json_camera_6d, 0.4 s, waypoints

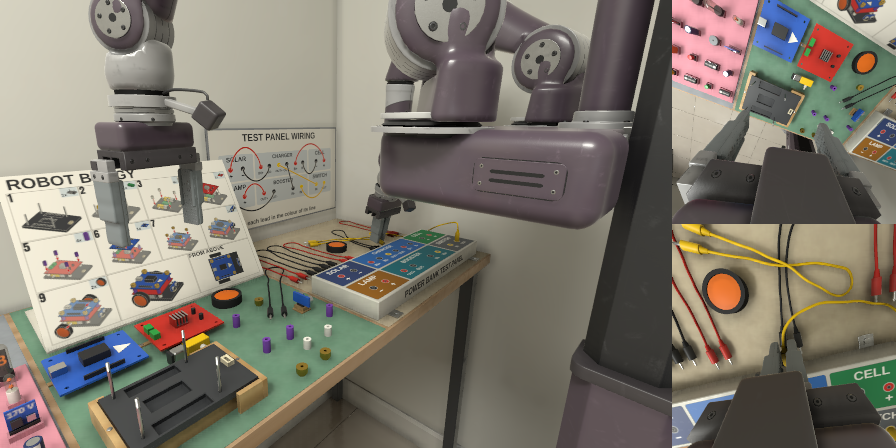R 117 36 1019, -14 90 42, 72 -20 67, 11. L -222 0 454, -1 96 27, 47 -24 85, 94. Base. Camera 358, 1 -96 -27
{"right": {"position": [0.117, 0.036, 1.019], "rotation": [-0.684, -0.393, 0.614, 0.715, -0.197, 0.671], "gripper": 0.011}, "left": {"position": [-0.222, 0.000, 0.454], "rotation": [-0.883, -0.139, 0.448, 0.469, -0.238, 0.851], "gripper": 0.094}, "base": [0.000, 0.000, 0.000]}

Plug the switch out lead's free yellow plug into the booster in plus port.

{"right": {"position": [0.127, 0.025, 1.006], "rotation": [-0.686, -0.392, 0.613, 0.714, -0.199, 0.672], "gripper": 0.009}, "left": {"position": [-0.221, -0.001, 0.454], "rotation": [-0.883, -0.139, 0.448, 0.469, -0.238, 0.851], "gripper": 0.094}, "base": [0.000, 0.000, 0.000]}
